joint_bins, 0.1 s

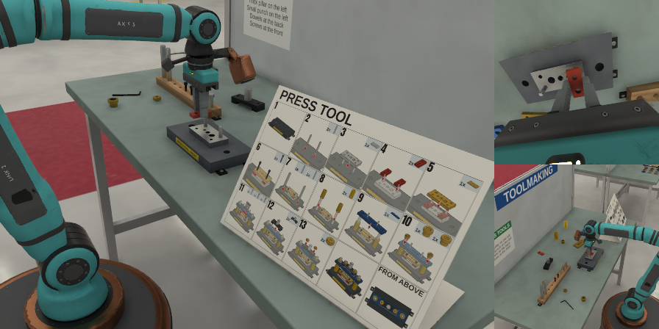R joints 24 -19 117 0 83 -1, 426 -163 964, 0 0 -100, 40 92 0, 23. Base. Camera -460 -871 1418, 74 47 -48, 54 -84 3

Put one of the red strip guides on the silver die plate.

128 128 129 128 127 128 30 128 128 128
